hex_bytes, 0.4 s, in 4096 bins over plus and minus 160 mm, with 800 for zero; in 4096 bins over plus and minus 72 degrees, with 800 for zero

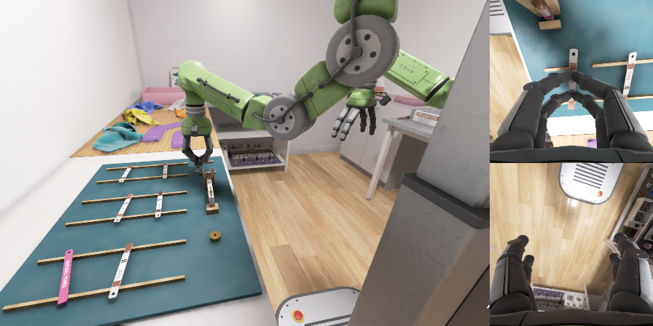R 385 234 739, 0 100 0, -89 0 -46, 126, tips 18 -74 147, 18 74 147, -18 74 147, -18 -74 147. L -145 312 660, 0 100 1, -100 0 -10, 0, tips 18 7 145, 18 -6 145, -18 -6 145, -18 9 146. Base. Camera 370, 1 44 90, 100 -2 0

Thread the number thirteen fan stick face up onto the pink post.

8048017FF800800800000800800800800800800800800800800800800C5B84266F7FF802791FFF800800800800800800800800800800800800800800800
